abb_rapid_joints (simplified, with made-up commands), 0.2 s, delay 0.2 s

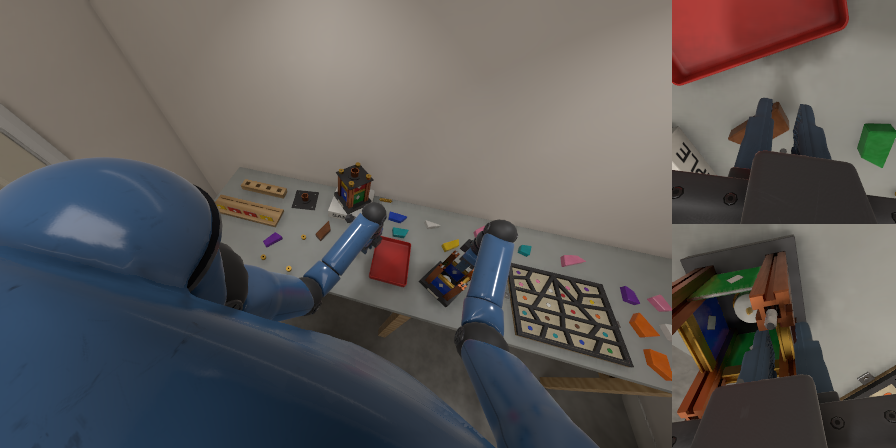R joints -3 30 68 0 -98 -67, 612 -192 131, 0 0 -100, 94 -35 0, 21. L joints -9 13 90 0 -103 -96, 510 145 105, 0 0 -100, -97 26 0, 21. Torso joints 777. Base. Camera 92 36 891, 48 28 -83, 51 -86 0
T_ROB_R: MoveAbsJ [-2.5,29.9,68.4,-0.1,-98.4,-67.1], v10, fine, tool0;
T_ROB_R: g_MoveTo 20.8;
T_ROB_L: MoveAbsJ [-9.3,12.9,89.6,0.2,-102.6,-95.6], v10, fine, tool0;
T_ROB_L: g_MoveTo 20.8;
Set_torso [777.0];
Set_base [0.0,0.0,0.0];

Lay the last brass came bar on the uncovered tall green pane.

T_ROB_R: MoveAbsJ [-0.1,30.0,82.7,-0.6,-110.6,-70.7], v300, fine, tool0;
T_ROB_L: MoveAbsJ [-9.4,12.9,89.7,0.1,-102.6,-95.5], v10, fine, tool0;
Set_base [0.0,-0.1,0.0];
